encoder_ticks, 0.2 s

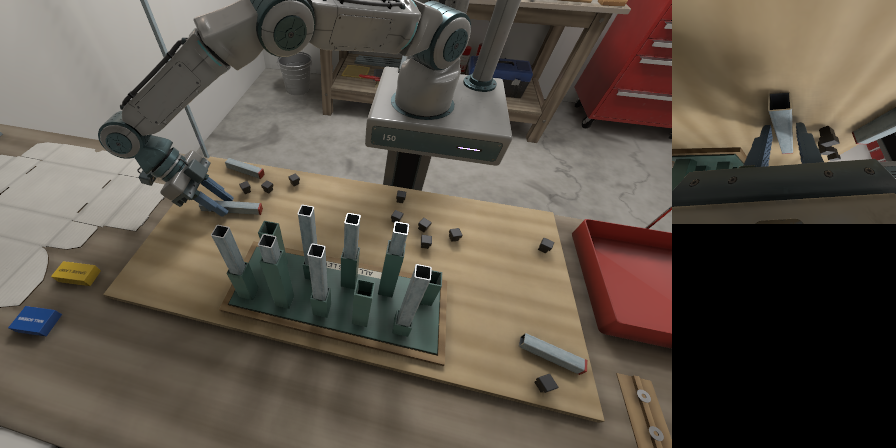R joints 45 69 -15 56 30 92 18, 462 -398 33, -9 60 -79, -99 -15 0, 31. Torso joints 570. Base. Camera 873 -30 559, -61 -16 -77, -24 97 -1
2559,2836,1877,2680,2388,3099,2252,31,570,0,0,2048

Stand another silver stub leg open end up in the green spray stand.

2560,2839,1877,2678,2388,3098,2251,1,570,0,0,2048
